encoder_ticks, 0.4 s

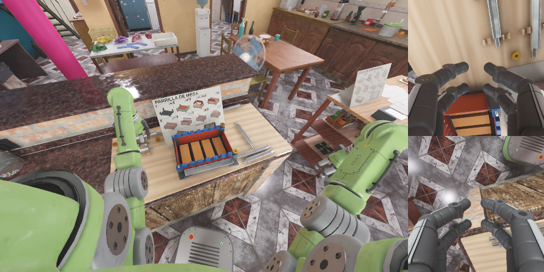R joints 36 -7 94 27 118 151 -24, 442 -467 1108, 0 1 -100, -26 96 1, 14, tips 18 -15 147, 18 15 147, -18 15 147, -18 -15 147. L joints 26 -10 92 35 69 -158 -123, 472 379 1114, 0 1 -100, 97 24 0, 21, tips 19 19 146, 18 -19 146, -18 -19 147, -18 19 146. Torso joints 827. Base. Camera 112 0 1668, 62 11 -78, 17 -99 -1
2461,1965,3122,2355,3385,3766,1773,14,18,-15,147,18,15,147,-18,15,147,-18,-15,147,2344,1931,3097,2444,2832,249,645,21,19,19,146,18,-19,146,-18,-19,147,-18,19,146,827,0,0,2048

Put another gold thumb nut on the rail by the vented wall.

2466,1978,3108,2352,3391,3761,1773,14,18,-15,147,18,15,147,-18,15,147,-18,-15,147,2337,1927,3104,2441,2830,248,653,21,19,19,146,18,-18,146,-18,-19,147,-18,19,146,827,-34,98,2050
